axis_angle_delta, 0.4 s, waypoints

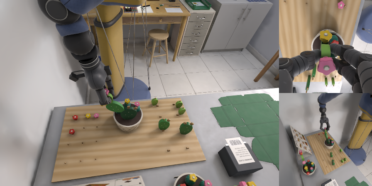R 196 -768 257, 14 13 -98, -41 91 6, 10, tips 0 -17 176, 15 15 177, -15 15 178. Base. Camera 411 -1126 740, -15 65 -75, 96 28 4

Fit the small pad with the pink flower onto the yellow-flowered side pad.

position: 0.1 0.0 0.1; rotation: 0.87 0.19 -0.45 0.9; gripper: 1.0; thumb: 0.0 -0.1 0.0; index: 0.0 0.1 0.0; middle: 0.0 0.1 0.0
base: 0.0 0.0 0.0
